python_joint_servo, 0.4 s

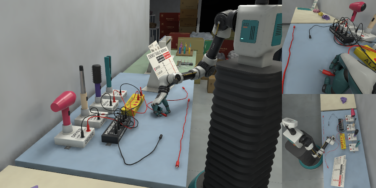R joints -10 23 104 46 -52 8, 400 -246 797, 1 49 -87, 100 -2 0, 14, tips 18 26 106, 17 67 108, 7 43 74, -10 40 66, -22 39 59. Torso joints 415. Base. Camera 1232 668 1379, -56 -76 -34, -81 59 0
arm.servo_j([-0.180, 0.399, 1.813, 0.808, -0.910, 0.144])
arm.gripper.move(0.014)
arm.move_thumb(0.018, 0.026, 0.106)
arm.move_index(0.017, 0.067, 0.108)
arm.move_middle(0.007, 0.043, 0.074)
arm.move_ring(-0.010, 0.040, 0.066)
arm.move_little(-0.022, 0.039, 0.059)
torso.move(0.415)
base.move(0.000, 0.000, 0.000)

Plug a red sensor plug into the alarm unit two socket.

arm.servo_j([-0.180, 0.397, 1.807, 0.811, -0.905, 0.138])
arm.gripper.move(0.007)
arm.move_thumb(0.017, 0.031, 0.106)
arm.move_index(0.017, 0.062, 0.107)
arm.move_little(-0.021, 0.039, 0.059)
